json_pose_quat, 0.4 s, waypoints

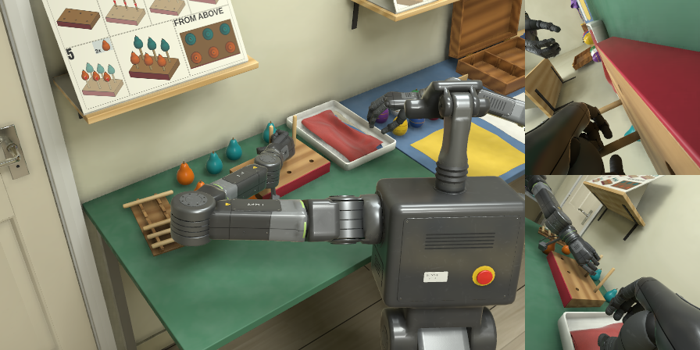R 542 55 127, 6 49 -87, 10 86 50, 26, tips 15 26 125, 21 67 126, 4 68 125, -12 68 122, -27 69 109. L 530 367 78, 87 41 -29, -43 90 -2, 13, tips 18 -27 107, 18 -67 108, 6 -44 73, -10 -41 62, -21 -39 57. Base. Camera -870 431 1083, 78 -2 -62, -3 -100 0
{"right": {"position": [0.542, 0.055, 0.127], "rotation": [0.014, 0.057, 0.965, 0.256], "gripper": 0.026, "thumb": [0.015, 0.026, 0.125], "index": [0.021, 0.067, 0.126], "middle": [0.004, 0.068, 0.125], "ring": [-0.012, 0.068, 0.122], "little": [-0.027, 0.069, 0.109]}, "left": {"position": [0.530, 0.367, 0.078], "rotation": [0.583, -0.183, 0.782, 0.124], "gripper": 0.013, "thumb": [0.018, -0.027, 0.107], "index": [0.018, -0.067, 0.108], "middle": [0.006, -0.044, 0.073], "ring": [-0.010, -0.041, 0.062], "little": [-0.021, -0.039, 0.057]}, "base": [0.000, 0.000, 0.000]}

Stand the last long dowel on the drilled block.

{"right": {"gripper": 0.027, "index": [0.021, 0.068, 0.126], "middle": [0.004, 0.067, 0.125]}, "left": {"position": [0.527, 0.365, 0.079], "gripper": 0.012, "thumb": [0.018, -0.028, 0.106], "index": [0.018, -0.066, 0.108], "ring": [-0.010, -0.040, 0.066], "little": [-0.021, -0.039, 0.059]}}
